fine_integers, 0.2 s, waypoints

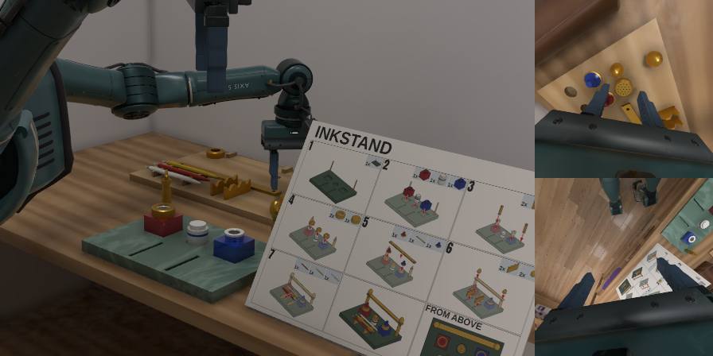R 332 -117 401, 0 0 -100, 0 100 0, 110. L 558 471 57, 0 0 -100, -100 1 0, 50. Base. Camera 213 -1132 613, 17 93 -32, 98 -17 3
33212,-11728,40120,2,-31407,3,11000,55844,47097,5701,22058,-22346,84,5009,0,0,0

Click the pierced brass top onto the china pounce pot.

33212,-11731,40123,1,-31408,3,11000,55913,47169,4801,22050,-22351,84,5010,-1,1,0
